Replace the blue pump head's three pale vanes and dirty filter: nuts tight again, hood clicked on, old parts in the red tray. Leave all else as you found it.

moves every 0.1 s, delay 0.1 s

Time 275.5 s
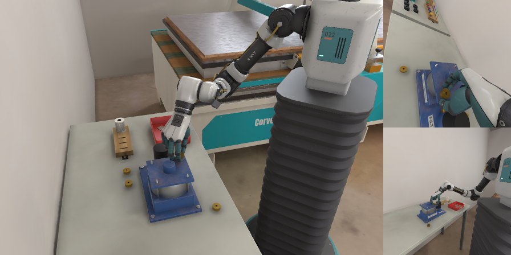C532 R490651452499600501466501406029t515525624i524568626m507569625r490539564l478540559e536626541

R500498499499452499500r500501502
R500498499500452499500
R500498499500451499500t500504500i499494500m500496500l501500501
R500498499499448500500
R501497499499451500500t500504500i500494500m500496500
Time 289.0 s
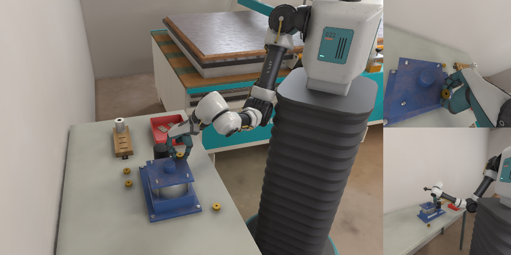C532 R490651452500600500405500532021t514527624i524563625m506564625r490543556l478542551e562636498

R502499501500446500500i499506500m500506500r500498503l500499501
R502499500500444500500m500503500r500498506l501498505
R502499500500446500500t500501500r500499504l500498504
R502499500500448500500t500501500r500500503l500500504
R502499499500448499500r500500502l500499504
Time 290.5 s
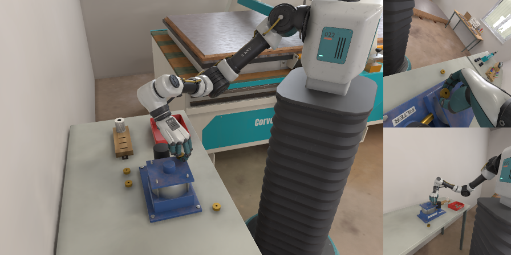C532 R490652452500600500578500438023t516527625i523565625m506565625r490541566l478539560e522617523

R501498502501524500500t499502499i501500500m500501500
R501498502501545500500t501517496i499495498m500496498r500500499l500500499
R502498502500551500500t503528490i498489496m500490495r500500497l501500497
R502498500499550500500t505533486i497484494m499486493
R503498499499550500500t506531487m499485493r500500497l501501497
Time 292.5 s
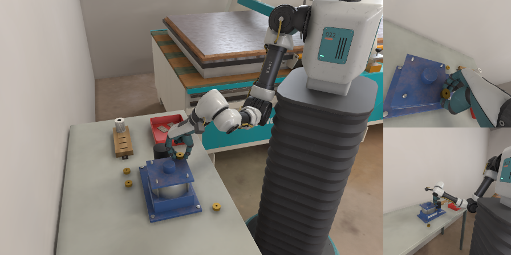C532 R490652452501600500401501515023t514527624i524566625m505564624r491541557l478540552e561637501

R502498500500445501500i500502500m500502500
R502498500499447501500r500500502l501500503
R502498500499448500500m501501500r500498503
R502498500500449499500m501501500r500498503l501499503
R501499499500449499500m501502500r500498503l500499503
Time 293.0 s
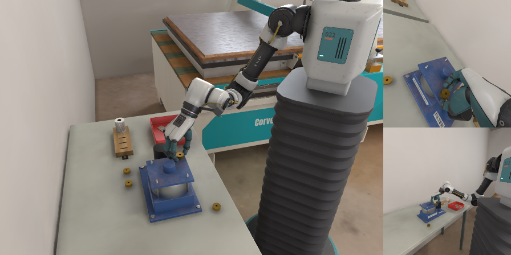C532 R490652452499600501434500425028t514525624i524569625m506567625r491540560l479539554e547634531

R501499499499450499500t501500500r500500502
R501498500499451499500m500501501r500500502
R500497500500452499500r500500502l500500502
R500498499500452500500
R500498498499451500500t500504500i500495500m500495500r499501503l500501502
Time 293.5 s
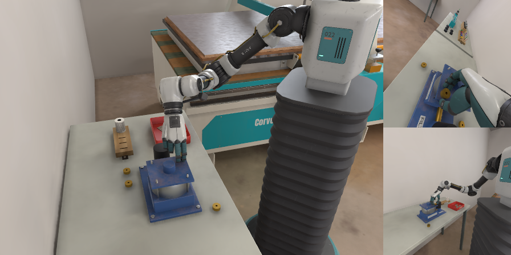C532 R490652452499600501520501402029t515525624i524569625m506569625r491539564l479538558e526617542

R501498499500448499500
R501498499500450499500i500495500m500495500
R502498499500470499500t500501500i500499500m500495500
R502498500500490500500t501512497i499494498m500495498r500501499l501500499
R501498501t501525492i498489496m500490495r500500497l501500497
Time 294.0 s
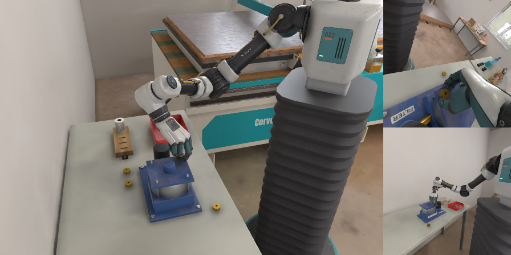C532 R490652452500600500581500441021t516527624i524563625m506562625r490540566l479539559e522617520

Rt502533487i498485495m499487493
R501498500501505500500r500500497l501500497
R501498500501525500500t502532487i498484495m499485493r500500497
R502498500500545501500i497484494l500500498
R502498500499551501500i497483494m501487494r500500497l500500498
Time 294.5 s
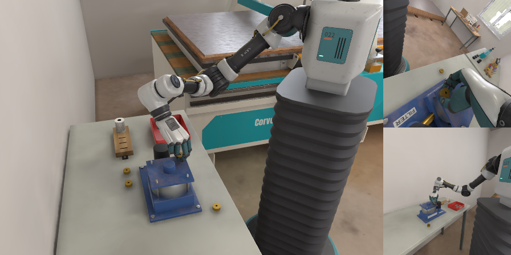C532 R489652452500600501563501422016t516530624i524563625m505560624r490540561l479540555e522617524

R502498500499549500500
R502498499500548500500r500501497l500501498
R502499499500548500500
R502499499500549500500t506530487i496485494r500501498l500501498
R502498499500551501500
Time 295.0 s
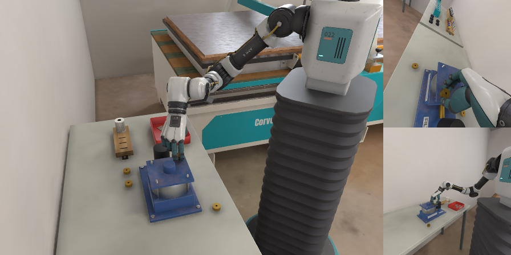C532 R490652452501600500468500405016t513530624i525562625m506561625r490541558l478541552e533623543

R501498499500551501500t507528489i497487495m499487494r500501499l500501499
R501498499501551500500i497486495l500501499
R501498499501552500500r500502499
R501499498501553500500
R501499498501555500500
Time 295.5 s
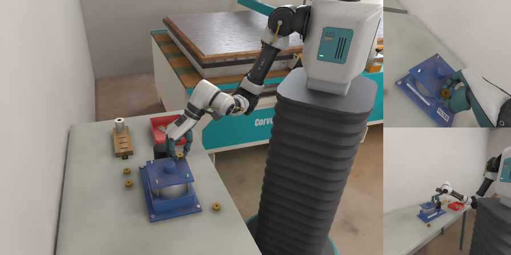C532 R490652452500600499404500472017t515530624i524562625m506561624r490543556l478542551e557639517

R501498498502556500500
R501498498502551500500t504521493i498489497m500492497
R501498498501530500500t501506498i499497499m500497499
R501498499501504500500t500499500i500501500m500501500
R501498499501476499500t501497500i500504500m500503500
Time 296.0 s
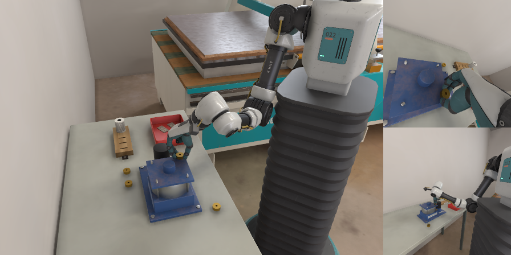C532 R490652452499600500407500536019t514528624i524563625m505562625r490543556l478542551e562636499

R501498499501456499500t501496500i500506500m500505500r500500501
R502499500500447500500t501496500i500506500m501506500r500499502l500499501
R502499500500445500500i500503500r500498506l501498505
R502499500500446500500t500499500r500499504l500499504
R502499500500447500500t500501500l500500504
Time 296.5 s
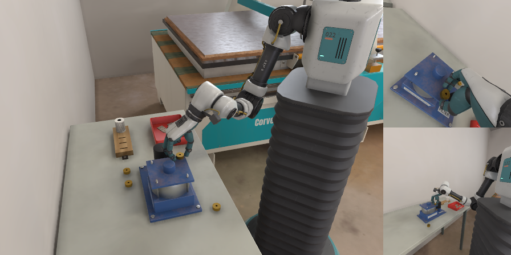C532 R489652452500600500410500456030t515523624i524569625m506569625r490541560l478540554e556638518

R502499500500448500500r500500502l500499504
R502499500500449499500
R502499500500450499500r500500502l501499503
R501499500500451499500r500500502
R500498499500451499500
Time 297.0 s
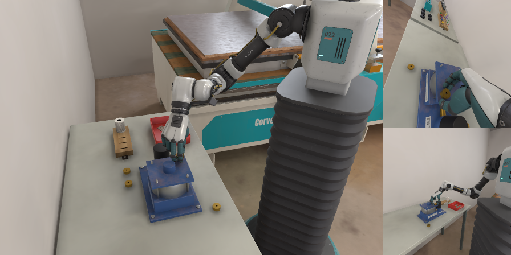C532 R490652452499600500483500401030t515524624i524569625m506569625r490541563l479539559e532623543

R499498499500451500500r500500502
R500498499500450500500t500505500i500495500m500496500r500499502
R501499499500448499500
R501498499500450499500i500495500m500496500
R502497499500469499500t500499500i500495500m500496500
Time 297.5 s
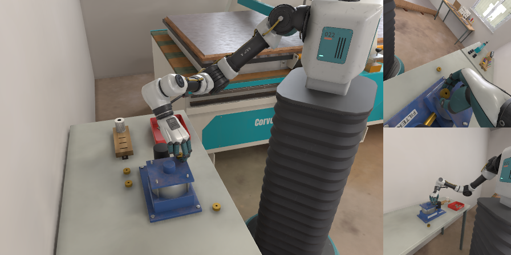C532 R490652452500600500569500428023t516527624i524565625m506566625r491540566l479539560e523617529

R502498500500495500500m500496500
R501499502501524500500t500508498i499497499m500498499
R501499502501545500500t502522494i498492497m500494497r500500498l500500498
R501499502500552500500t504531489i497487495m499489495r500500497
R502498501500551500500t505533487i497484494m499486494l501500497
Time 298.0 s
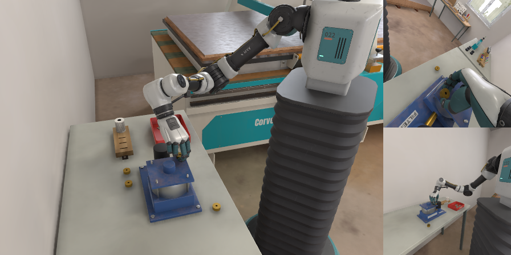C532 R489652452500600501548501412018t513529624i524563625m506562624r491540565l479539559e523617531

R503498499500549500500t506531487m499486493r500500497
R503498498500549500500i497481493m500485493r500500497l501501497
R502498499499550501500t507531487
R502498499499551501500r499500497l500500498
R502498498500552501500l500500498
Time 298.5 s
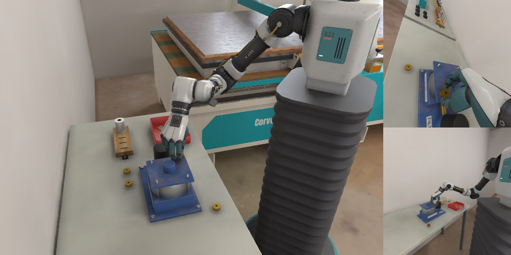C532 R489652452500600500459500409017t514530624i524563625m507562624r491540561l479540555e533623543

R502498498500552500500r500501497l500500498
R502498498500552500500
R501498498501554500500r500501498l500501498
R501498498501556500500
R501498498501557500500
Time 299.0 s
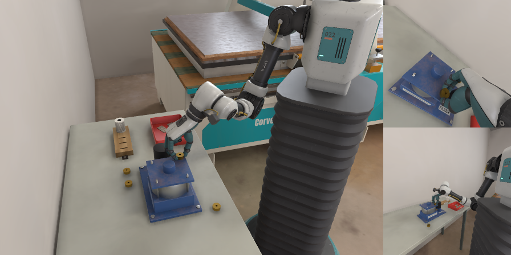C532 R490652453501600499402501482017t514530624i524562625m507561624r490541557l479540552e557638517

R501498497501551501500t505522492i498488496m499491496r500501500
R501498497501530501500t501507498i500496499m500497499r500501500
R501498498501504500500t500499500i500501500m500501500r500500501
R501498498500477500500t501497500i500504500m500503500r500499500l500500501
R501498499500457500500t501495500i500505500m500505500r500499501
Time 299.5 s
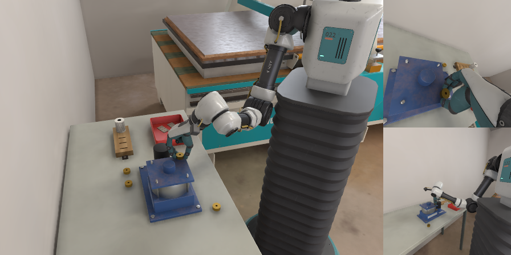C532 R490652452500600500405500531021t513528624i524564626m506563625r490541557l478541551e561636499

R501498500500447500500t502496500i500505500m500506500r500498503l500500503
R501498500500445500500t501498500i500503500m500505500r500499506l500499503
R501498500499447500500t501500500i500501500m500502501l501497504
R502498500499449500500l501498503
R502499500500449500500r500500502l501499503
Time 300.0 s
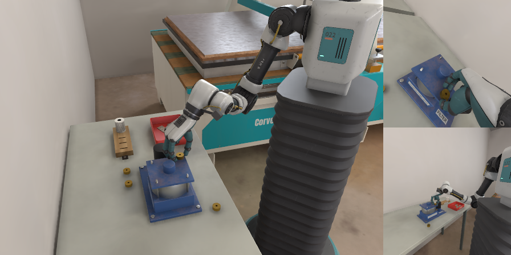C532 R490652452500600500427500432030t515524624i524569625m506570625r491540563l479538556e547634531

R502499500500449500500m500499500r500500502
R501498499499451499500
R501498499499452499500r500501501l500500501
R500498500500452499500r499501501
R499498500500452499500l500501501
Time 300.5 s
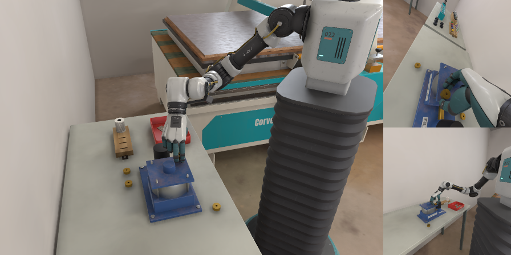C532 R490652452499600500502500400030t515524624i524569625m506569625r491540565l479538558e529620544

R499498499500451499500t500504500i500495500m500495500l500501501
R501498499500448500500
R501498499500451500500t500504500i500494500m500494500
R501498499500470499500t500504500i500495500m500495500
R502498500500489499500t500507499i499496499m500497499
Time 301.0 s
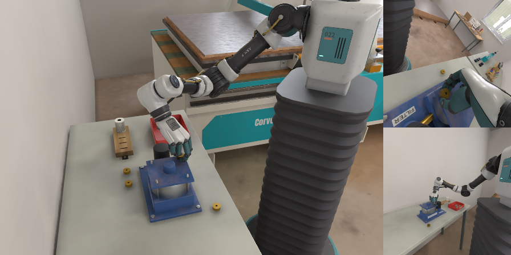C532 R490652452500600500578500438022t515527624i524564626m506563626r490540566l479539560e522617523

Rt501520494i498491497m499493496r500500497l500500498
Rt501525491i498489496m499491495l501500497
Rt502523492r500500497
Rt502525491i498486495m500488495r500500497l501501497
R502498500501514501500
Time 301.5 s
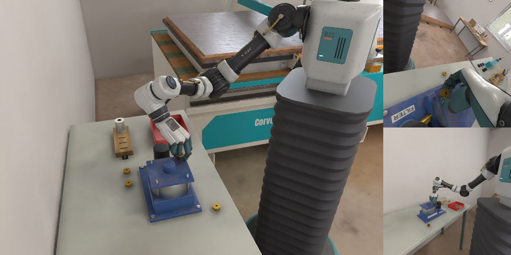C532 R490652452501600500581499441017t515530624i524563625m505561625r490540562l479539556e522617519

R501498500501537501500t502523492i498487496m500490496r500500497l500500498
R501498501500550501500r500501497l500500498
R501498501499550500500t503525491m500490496l500500498
R501498500499549500500t503527490i497486495m500488495r500501497l500501498
R501499499500548500500t505529488i497484494m500486494l500501498
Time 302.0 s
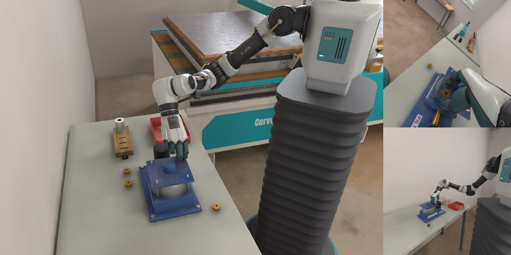C532 R490652452500600501521500402017t514530624i524562626m506562625r490541559l479540553e524617539

R502499499500549501500t505532486i497483493m500485493r500501498
R502498499500550501500l500501499
R501498499500551500500t506531487r500501499
R501498499500551500500t506530488i496485495m499486494r500501499
R501498499501551500500t507528489i496486495
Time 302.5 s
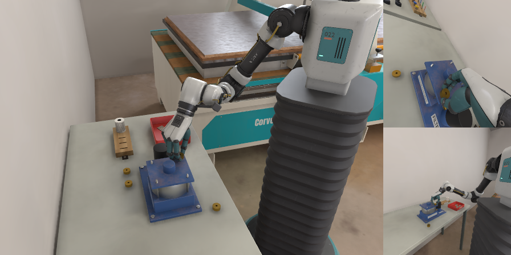C532 R490652452501600499435500424017t513530624i525561625m507562625r490542556l478542551e541630538

R501498499501552500500t506526490i497487495m498488494
R501499499501555500500t506524491i497487495m499489495
R501499499502556500500t505523492i497488496m499490496
R501498498502555500500
R501498498501541500500t502511497i499494498m500495498
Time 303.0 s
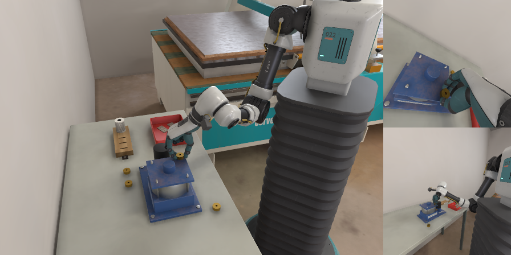C532 R490652452500600499401500513017t515530624i524562625m506561625r490543556l478542551e561638507

Rt499500500i501500500m501500500
R501498499501490500500t500498500i501502500m500502500
R502499499501465499500t501497500i500505500m500504500
R502499499500451499500t502496500i500506500m500506500r500499502l500499502
R501498500500446500500i499504500m500506500r500499504l501498503
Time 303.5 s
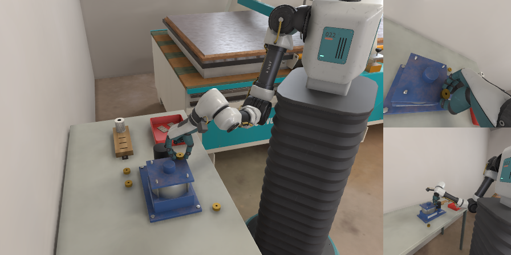C532 R490652452500600500400500506025t514526624i525566625m506565625r490543556l478542551e562638503

R501498500500445500500t500499500m500503500r500497505l501498505
R502499500500447500500r500499506l500499503
R502499499500448500500t500506500i500495500m500495500r500499506l500499505
R502499499500449499500
R502498500500457499500t500506500i500494500m500495500
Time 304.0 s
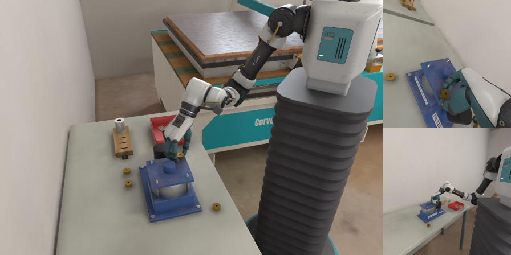C532 R490652452499600500440500420025t515526625i524566626m506567625r490540565l478539558e545633534

R501498500499477499500t500499500i500495500m500495500
R501499499500501499500t500510497i499494498m500496498
R501500499500526500500t502523492i498489496m500491496r500500497l501501498
R502500499500543500500t504534486i497484493m500487493
R501499500500550500500r500500497l501501497
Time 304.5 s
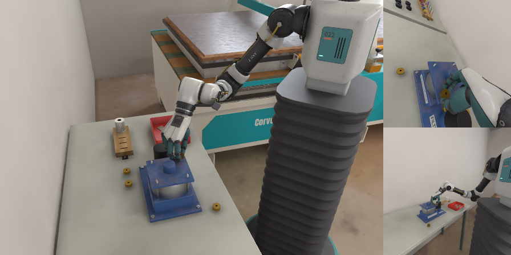C532 R490652452500600500443500417018t514529624i524563625m506562625r490540564l479539558e538628540

R500499499501552500500t506532487i497483494m499486494r500500497
R500499499501554500500r500500497l500500498
R501499499501555500500r500500497l500500498
R501499499501555500500
R501499499501552500500r500501497l500501498
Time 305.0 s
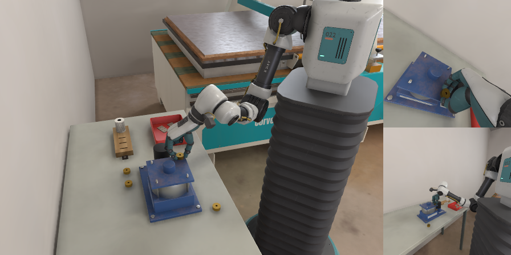C532 R490652452500600499401501511017t513531624i524563625m505562625r490540560l479540554e561638505

R501498500501533500500
R501498500501512500500
R501498500501502500500t509530488m501487494r499501499l500501498
hold
Rt507523492i498488496m500490496r500501499
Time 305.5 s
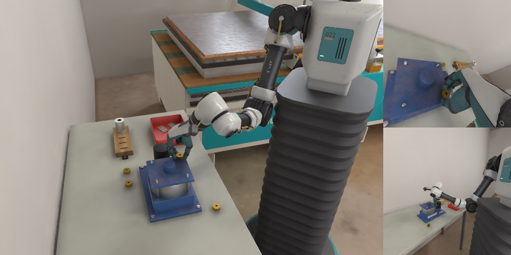C532 R490652452500600500408500539017t513530624i524562625m506562625r490541557l478542551e561636497

R501499499500501500500t501508498i499496499m499497499r501500500l500500501
Rt499499500i500501500m499501500
Rt499497500i500503500m499503500r500499501
Rt500496500i500505500m499505500l500499501
Rt502494500i499507500m500508500r499500503l501498503
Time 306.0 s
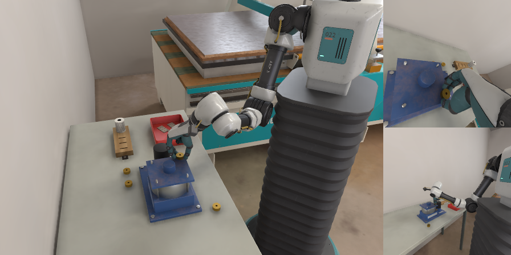C532 R490652452500600500408500540022t511527624i524565626m505565625r491541557l478541552e561636497

Rt503495500m501505500r500499503l500500503
Rt503498500i500502500l501499505
Rm501500500r500501504
R502498501r500501504
Rr500500504l500500502
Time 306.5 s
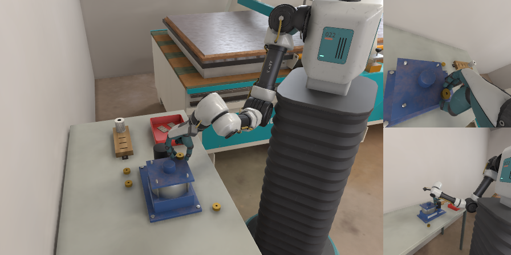C532 R490652452500600500408500540033t515523624i524570626m506571625r490541562l479539558e561636497

R502498501l500500501
R501498501
Rr500500501
hold
R501496500
R502491500
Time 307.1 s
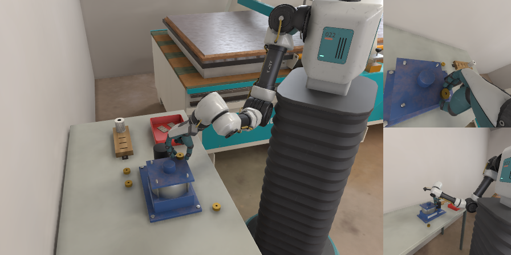C532 R490652452500600500408500540032t515523624i524570626m506571625r491540566l479539559e561636497

R502488500
R501487500
R497486500500497500500
R489486500500492500500
R479486500500486500500
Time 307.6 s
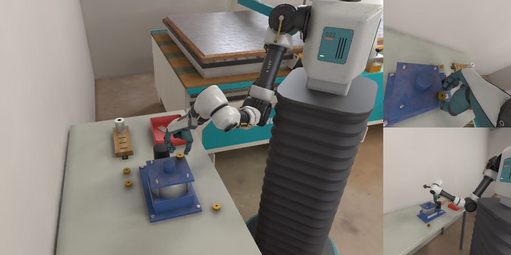C532 R488645452500600500406500535032t515523624i524570626m506571625r491540566l479539559e558634497

R468485501500480500500
R460491501500475500500
R454501501500471501500
R453514500499469501500
R454525500499467500500
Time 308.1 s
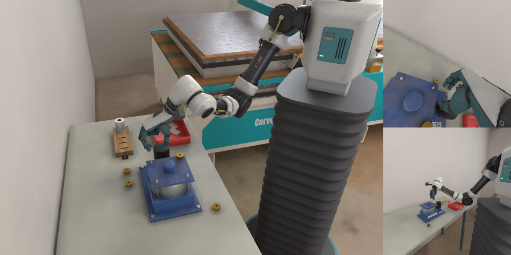C532 R468644452500600501400500494032t515523624i524570626m506571625r491540566l479539559e542630506

R458534501499467500500
R461541501499467501500
R467543501499468501500
R476542500499471501500
R486535500499477501500
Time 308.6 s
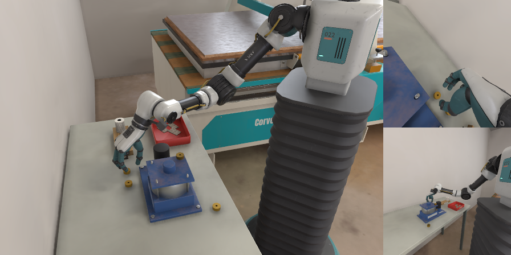C532 R445667452501600501425501434032t515523624i524570626m506571625r491540566l479539559e527621517

R495525500499484501500
R499514501500491501500
R501506500500496500500
R502502500500498500500
hold
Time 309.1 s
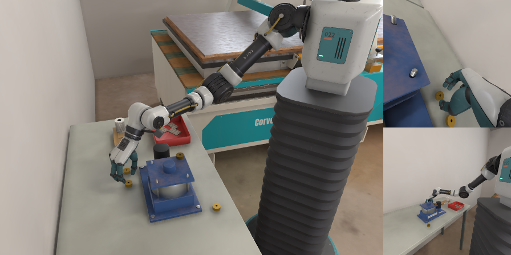C532 R443675452500600500437500422032t515523624i524570626m506571625r491540566l479539559e525619514

hold
hold
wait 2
R501506500
R501514500
R502516500
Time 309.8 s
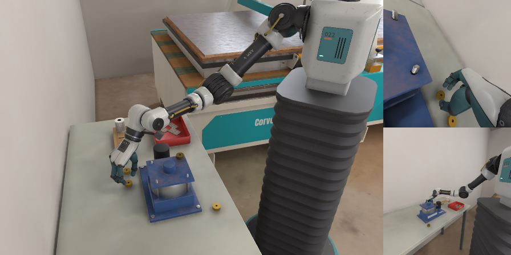C532 R443677452500600500437500422032t515523624i524570626m506571625r491540566l479539559e525619513

R502512500t500505500i500494500m500494500
R502507501t500511500m500489500
R501502501i500494500m500495500
Rt500499500i500494500m500498500
Rt501510496i499494498m500494497r500500499l500500499
